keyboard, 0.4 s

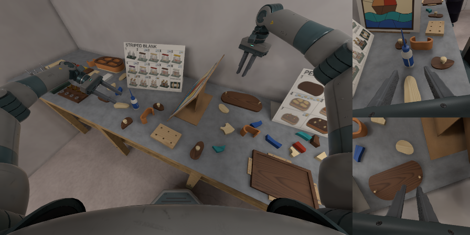R 383 381 632, 0 100 1, -58 0 81, 26. L -360 488 537, 79 60 -13, -16 0 -99, 66. Base. Head 0 52. Camera 578, 0 79 62, 100 0 0

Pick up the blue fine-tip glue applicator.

R> d16 r86 s20 e5 L> d15 r4 s5 q6 l6
